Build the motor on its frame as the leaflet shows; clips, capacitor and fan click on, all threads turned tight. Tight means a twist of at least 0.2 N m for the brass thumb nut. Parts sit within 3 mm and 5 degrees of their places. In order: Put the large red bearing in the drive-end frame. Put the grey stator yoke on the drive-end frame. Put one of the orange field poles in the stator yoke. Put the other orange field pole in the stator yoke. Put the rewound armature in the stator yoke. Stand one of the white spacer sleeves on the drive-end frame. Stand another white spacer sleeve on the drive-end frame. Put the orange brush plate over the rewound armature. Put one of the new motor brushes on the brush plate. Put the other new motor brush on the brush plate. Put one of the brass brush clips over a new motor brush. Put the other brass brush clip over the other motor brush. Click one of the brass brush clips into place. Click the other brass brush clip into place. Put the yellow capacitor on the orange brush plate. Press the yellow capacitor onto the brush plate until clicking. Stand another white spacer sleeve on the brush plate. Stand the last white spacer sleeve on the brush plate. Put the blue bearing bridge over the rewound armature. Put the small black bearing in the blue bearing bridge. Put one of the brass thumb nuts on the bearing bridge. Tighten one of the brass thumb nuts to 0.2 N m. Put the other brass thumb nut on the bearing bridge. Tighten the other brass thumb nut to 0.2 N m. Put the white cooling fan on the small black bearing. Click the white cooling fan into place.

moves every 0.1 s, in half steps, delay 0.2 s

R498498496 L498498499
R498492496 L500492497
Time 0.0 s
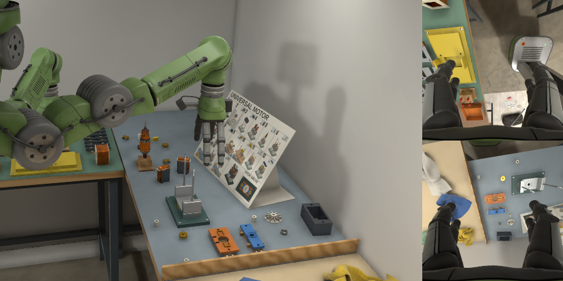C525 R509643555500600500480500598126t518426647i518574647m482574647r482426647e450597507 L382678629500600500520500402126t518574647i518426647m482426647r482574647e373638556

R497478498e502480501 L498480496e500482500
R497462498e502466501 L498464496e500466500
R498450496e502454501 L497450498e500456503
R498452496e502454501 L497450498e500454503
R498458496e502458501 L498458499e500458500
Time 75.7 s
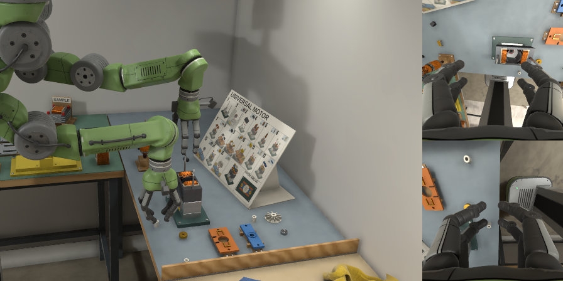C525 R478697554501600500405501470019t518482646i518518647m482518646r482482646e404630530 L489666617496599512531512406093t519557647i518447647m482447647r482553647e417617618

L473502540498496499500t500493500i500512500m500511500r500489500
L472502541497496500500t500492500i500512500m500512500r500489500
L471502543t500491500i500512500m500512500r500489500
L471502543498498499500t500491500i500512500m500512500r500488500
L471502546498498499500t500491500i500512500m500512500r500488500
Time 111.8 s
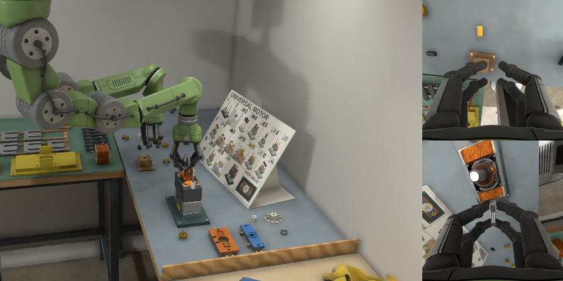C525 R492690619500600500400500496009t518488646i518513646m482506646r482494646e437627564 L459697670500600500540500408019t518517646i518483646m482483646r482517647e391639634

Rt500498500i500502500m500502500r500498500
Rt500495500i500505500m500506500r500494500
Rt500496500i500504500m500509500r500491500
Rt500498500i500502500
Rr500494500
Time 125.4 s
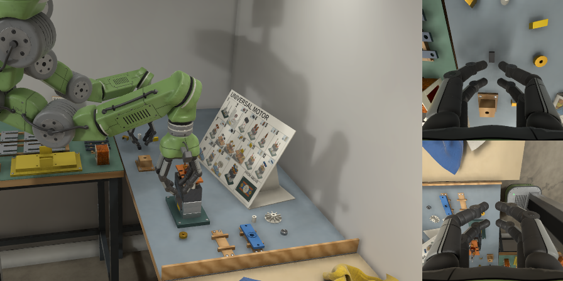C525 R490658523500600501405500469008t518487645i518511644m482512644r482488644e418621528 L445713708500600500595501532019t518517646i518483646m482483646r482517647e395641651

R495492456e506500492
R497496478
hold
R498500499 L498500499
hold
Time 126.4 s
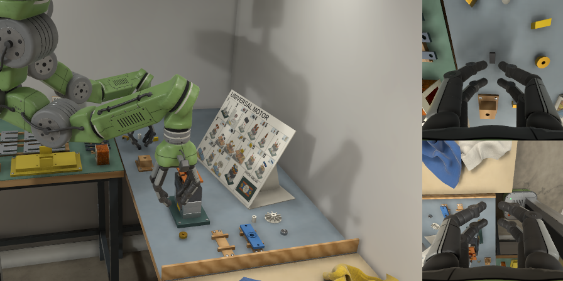C525 R490656511500600500405500469020t518482647i518518646m482518647r482482647e419620526 L444716709500600500595500533019t518517646i518483646m482483646r482517647e395642651

L499516502
L498512499
hold
hold
hold
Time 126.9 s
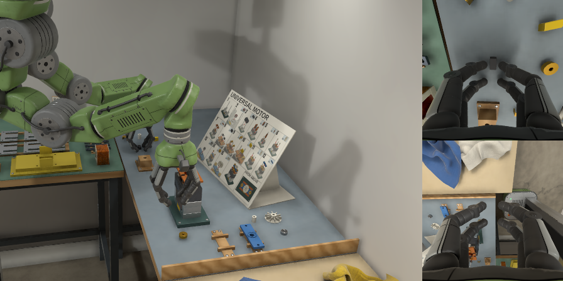C525 R490656511500600500405500469020t518482647i518518646m482518647r482482647e419620526 L444720709500600500595500533019t518517646i518483646m482483646r482517647e395643651

Lt500495500i500504500m500504500r500495500
hold
Lt500495500i500504500m500505500r500495500
Lt500495500i500504500m500505500r500495500
Lt500495500i500504500m500505500r500495500
Lt500501500i500499500m500505500r500495500
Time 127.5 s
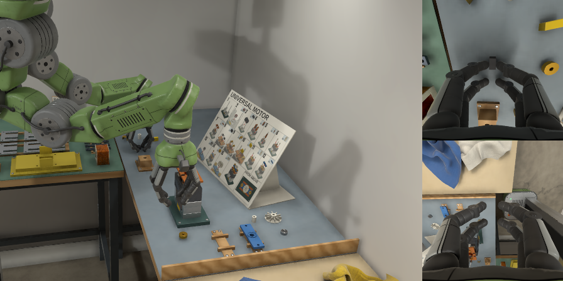C525 R490656511500600500405500469020t518482647i518518646m482518647r482482647e419620526 L444720709500600500595500533010t518512647i518486646m482488646r482512647e395643651

L498500499m500505500r500494500
Lm500505500
Lt500495498i500505498m500503498r500496498
Lt500490497i500512496m500509495r500491495
Lt500487495i500517493m500514492r500485491
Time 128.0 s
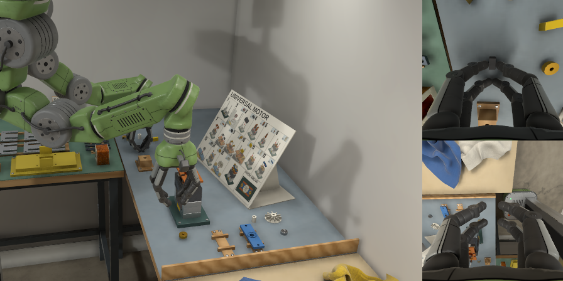C525 R490656511500600500405500469020t518482647i518518646m482518647r482482647e419620526 L444720709500600500595500533010t518512647i518486646m482493647r482506647e395643651

Li500517493m500515493r500485492
Li500517493
Lm500514493
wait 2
L498478499
L500454497500498500500
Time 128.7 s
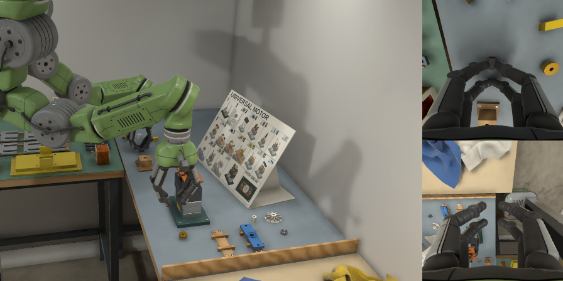C525 R490656511500600500405500469020t518482647i518518646m482518647r482482647e419620526 L444720709500600500595500533007t518510646i518487646m482494645r482505646e395643651

L506430485500486500500
L515420466499470502500
L526424445499450502500
L536434425500432500500
L541444414500422500500
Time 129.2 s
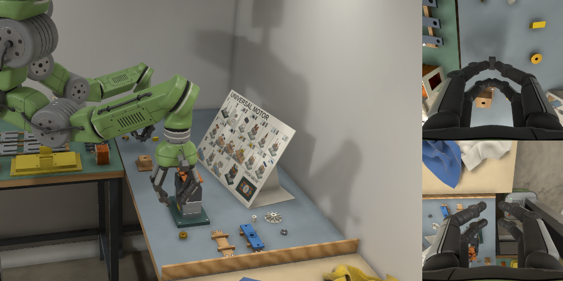C525 R490656511500600500405500469020t518482647i518518646m482518647r482482647e419620526 L447704703500600500586500551007t518510646i518487646m482494645r482505646e394641647

L545452409499416502500
L546458407497414500500
L546460407497414500500
L544460406497414500500
L544460406498414499500
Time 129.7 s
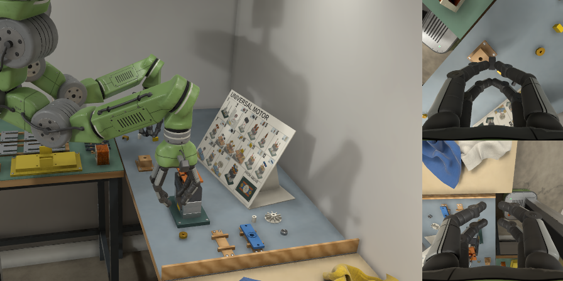C525 R490656511500600500405500469020t518482647i518518646m482518647r482482647e419620526 L459691679500600501528499596007t518510646i518487646m482494645r482505646e395642638

L544460406500412500500
L546460407500414500500
L546460407498414499500
L545462409497414500500e536484482
L545460409497414500500
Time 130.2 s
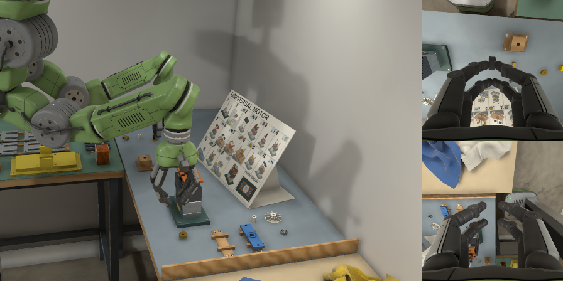C525 R490656511500600500405500469020t518482647i518518646m482518647r482482647e419620526 L473680653500600501445499584007t518510646i518487646m482494645r482505646e401641633

L543460408498414499500
L543460408498414499500
L543460408498414499500
L545462409498414499500
L544470410500416500500
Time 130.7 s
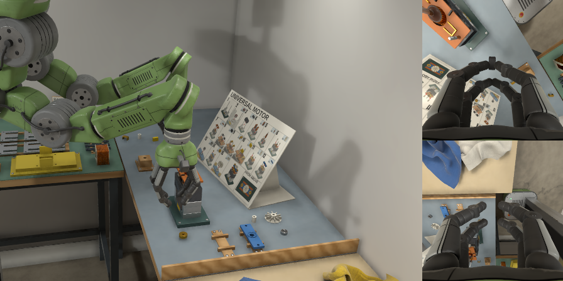C525 R490656511500600500405500469020t518482647i518518646m482518647r482482647e419620526 L485670628500600500402500520007t518510646i518487646m482494645r482505646e412636626

L535492422498426499500
L528514439498440499500
L515528466498466499500
L503530490
L496520502500498497500
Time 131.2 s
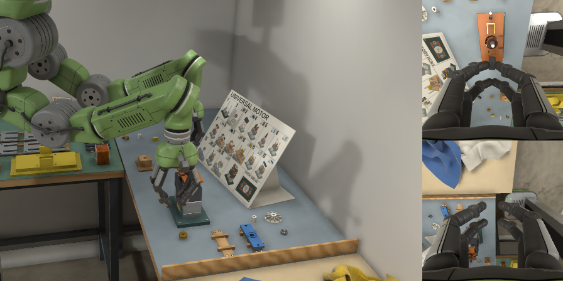C525 R490656510500600500405500469020t518482647i518518646m482518647r482482647e419620526 L493670612499600500405499470007t518510646i518487646m482494645r482505646e421635619

hold
hold
hold
hold
hold
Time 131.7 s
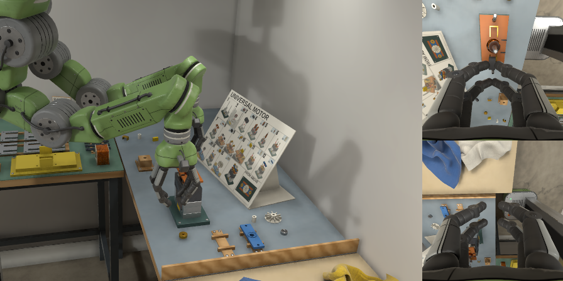C525 R490656511500600500405500469020t518482647i518518646m482518647r482482647e419620526 L493673612500600500405500469007t518510646i518487646m482494645r482505646e420637619

L496500502
L495500504
Le493468502
Le494466501
Le494466501
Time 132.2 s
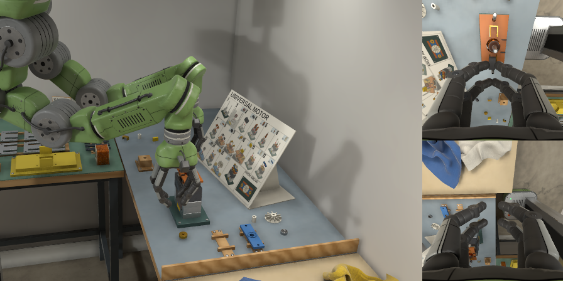C525 R490656511500600500405500469020t518482647i518518646m482518647r482482647e419620526 L493673613500600500405500469007t518510646i518487646m482494645r482505646e420637619

Le494466501
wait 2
L496508505
L496518505499500502500
L495524504
L496524502
L497524500
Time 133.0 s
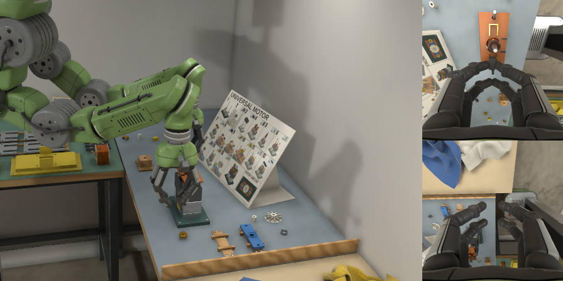C525 R490656511500600500405500469020t518482647i518518646m482518647r482482647e419620526 L493676613499600500405499469007t518510646i518487646m482494645r482505646e420638620

L497522500
L497518500
L496514502
L496512502
L497510500
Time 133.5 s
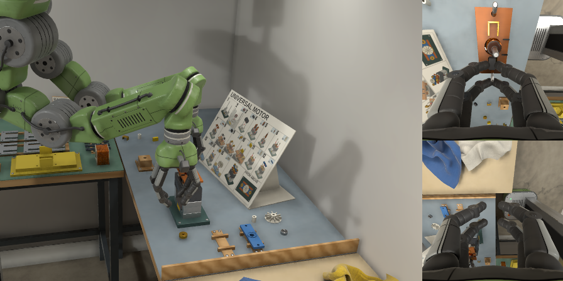C525 R490656511500600500405500469020t518482647i518518646m482518647r482482647e419620526 L492682613499600500405499469007t518510646i518487646m482494645r482505646e418640620

L499506502
hold
hold
hold
Lt500494498i500509497m500507497r500493497
